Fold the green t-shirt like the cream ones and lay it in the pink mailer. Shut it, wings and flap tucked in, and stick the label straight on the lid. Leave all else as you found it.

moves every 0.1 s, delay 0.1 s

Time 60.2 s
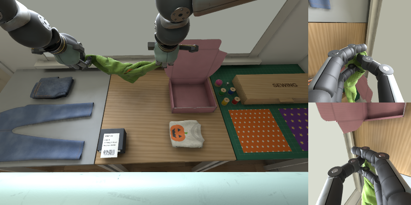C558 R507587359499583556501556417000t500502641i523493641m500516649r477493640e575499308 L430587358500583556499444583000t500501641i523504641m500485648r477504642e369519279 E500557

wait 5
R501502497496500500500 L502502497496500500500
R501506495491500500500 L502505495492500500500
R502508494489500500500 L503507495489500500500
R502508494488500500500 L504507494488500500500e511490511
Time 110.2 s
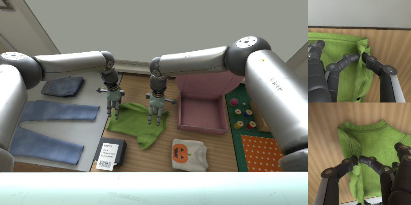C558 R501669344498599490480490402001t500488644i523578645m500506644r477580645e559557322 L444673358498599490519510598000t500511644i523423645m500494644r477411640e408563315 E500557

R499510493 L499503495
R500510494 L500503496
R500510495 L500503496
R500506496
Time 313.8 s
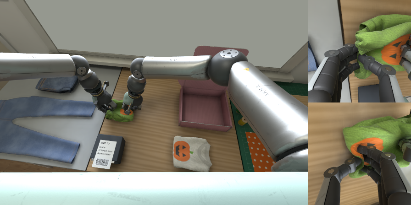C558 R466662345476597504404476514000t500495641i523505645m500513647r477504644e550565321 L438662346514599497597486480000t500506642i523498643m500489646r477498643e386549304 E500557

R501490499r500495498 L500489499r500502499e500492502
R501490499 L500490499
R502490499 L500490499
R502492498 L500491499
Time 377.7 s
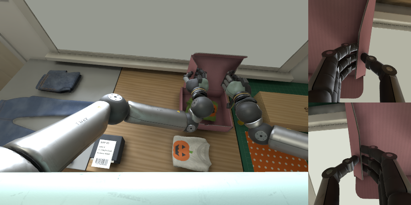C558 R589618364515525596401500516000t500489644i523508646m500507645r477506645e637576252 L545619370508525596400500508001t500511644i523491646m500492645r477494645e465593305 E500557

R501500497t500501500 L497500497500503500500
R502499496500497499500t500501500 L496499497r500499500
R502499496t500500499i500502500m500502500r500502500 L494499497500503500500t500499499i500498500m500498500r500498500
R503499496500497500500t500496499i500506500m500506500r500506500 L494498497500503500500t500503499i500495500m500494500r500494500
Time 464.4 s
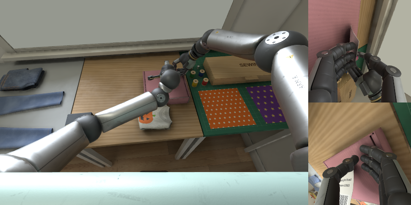C558 R531651406458589518582546465002t500489645i523509647m500509647r477510647e576552321 L515631387503559581490420559019t500519645i523482647m500482647r477482646e440610294 E500557

hold
L499501498
L499502497499500500500
L499503495
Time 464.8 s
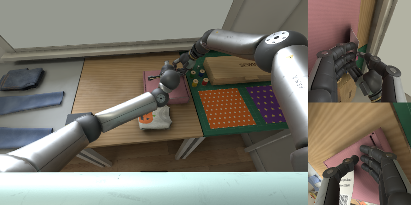C558 R531651406458589518582546465002t500489645i523509647m500509647r477510647e576552321 L515632387503559581490420559019t500519645i523482647m500482647r477482646e440610294 E500557

L500503495499500500500
L500505494499499500500
L500506494498499500500
L500507493
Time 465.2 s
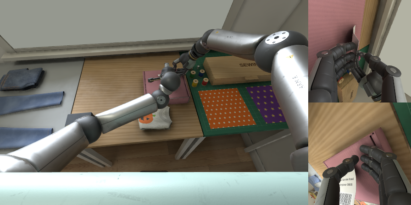C558 R531651406458589518582546465002t500489645i523509647m500509647r477510647e576552321 L515634385502560580490421560019t500519645i523482647m500482647r477482646e440611294 E500557

L500509493498500499500
L500510493498500499500
L501510493498500500500
L501511493498499500500
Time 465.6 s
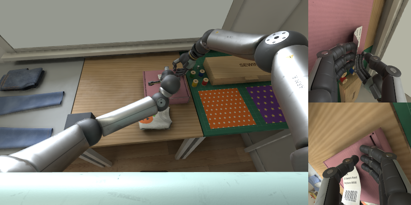C558 R531651406458589518582546465002t500489645i523509647m500509647r477510647e576552321 L515638383503563578489423563019t500519645i523482647m500482647r477482646e440612292 E500557

L500511495498499499500
L500509496498500499500
L500508496498500500500m500499500
L500507496498500500500
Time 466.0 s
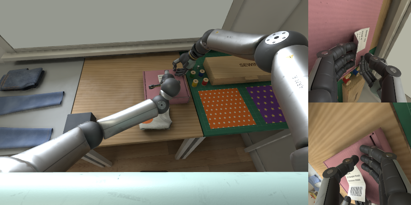C558 R531651406458589518582546465002t500489645i523509647m500509647r477510647e576552321 L516643381503565576488425565019t500519645i523482647m500482647r477482646e441614290 E500557

L500506497
L500504498
L500502499
hold
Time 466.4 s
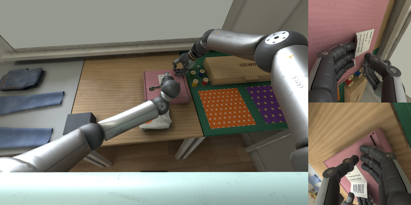C558 R531651406458589518582546465002t500489645i523509647m500509647r477510647e576552321 L516646380502566575488426566020t500519645i523482647m500482647r477482646e441615288 E500557

L499500499
hold
L499499499499499500500
hold
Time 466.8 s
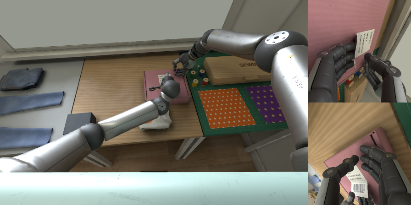C558 R531651406458589518582546465002t500489645i523509647m500509647r477510647e576552321 L516646380502566575488426566019t500519645i523482647m500482646r477482646e441615288 E500557

L499499499500500500500m500501500
L499499499
R499498498
R496494497500498500500
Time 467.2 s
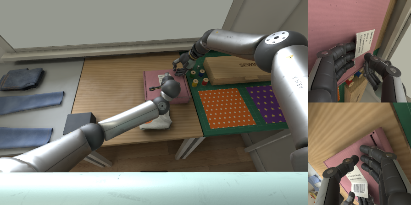C558 R531651406458589518582546465002t500489645i523509647m500509647r477510647e576552321 L516646380502567574488426567019t500519645i523482647m500482646r477482646e442615288 E500557

R493490496500496500500
R491491495500495499500 Lm500499500
R490495494500494499500
R490497494500494500500
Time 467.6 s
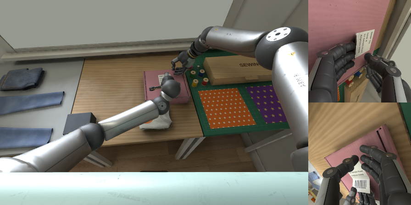C558 R528648404458589516584545470002t500489645i523509647m500509647r477510647e575550321 L516646380502567574488426567019t500519645i523482647m500482646r477482646e442615288 E500557

R490497495500493500500
R489497495500492500500e486509502
R488497495500492500500
R488498494500492500500
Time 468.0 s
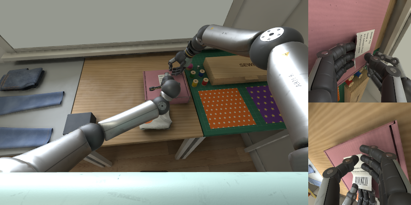C558 R524647403456589511587546479002t500489645i523509647m500509647r477510647e572550322 L516646380502567574488426567019t500519645i523482647m500482646r477482646e442615288 E500557

R488498494500492500500
R488499493500492500500 Lm500500501
R489499493500493500500
R488500493500494500500
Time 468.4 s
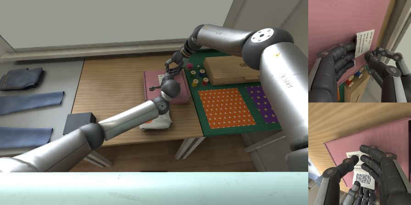C558 R519647400455589505588546489002t500489645i523509647m500509647r477510647e567551322 L516646380502567574488426567019t500519645i523482647m500482647r477482646e442615288 E500557

R488502493500494500500
R489504493500495500500
R490505493500496500500 Lm500499500
R494505495
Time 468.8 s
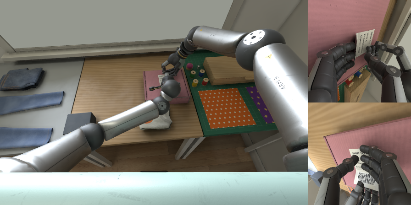C558 R514648398454589502589546497002t500489645i523509647m500509647r477510647e564552323 L516646380502567574488426567019t500519645i523482647m500483647r477482646e442615288 E500557

R498504497
R499504498
R499503498 Lm500499500
hold
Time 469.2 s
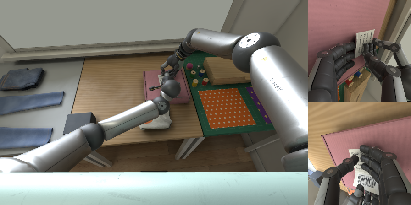C558 R513651397454589501589546497002t500489645i523509647m500509647r477509647e562554323 L516646380502567574488426567019t500519645i523482647m500482647r477482646e442615288 E500557

R500500498
hold
Rm500501500
Rr500501500
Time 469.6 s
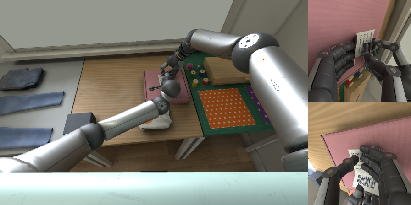C558 R513651398454589501589546497002t500489645i523509647m500509646r477509646e562554323 L516646380502567574488426567020t500519645i523482647m500481647r477482646e442615289 E500557

R500501498
hold
R499501498i500501500m500502501 L499499499497500499500
Rr500502501 L499499500494500499500
R499501498i500502500m500503501r500503501 L499499500492500499500m500501499
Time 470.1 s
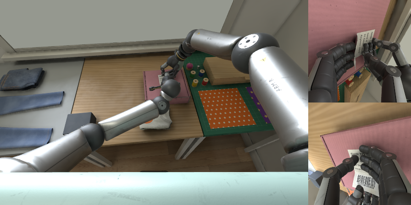C558 R513651398454589501589546497001t500489645i523508646m500508646r477508646e562554323 L516646380502568573487428568020t500519645i523482647m500481647r477482646e442615288 E500557

L499499501490500499500
Ri500502501 L499499501488500499500
Ri500502501 L499499500487500499500m500501500
Rm500504502r500504502 L499499500487500499500
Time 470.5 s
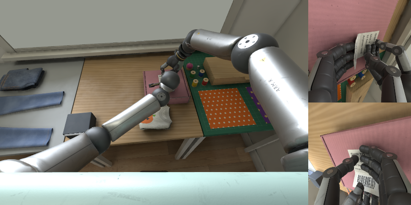C558 R513651398454589501589546497001t500489645i523509646m500508646r477508646e562555323 L516647381503578562486439578019t500519645i523482647m500482646r477482646e449617285 E500557

L499500500488500498500
Ri500503501 L499500501489500498500
Rm500504502r500504502 L500500500491500499500
Ri500502501 L500500500493500500500
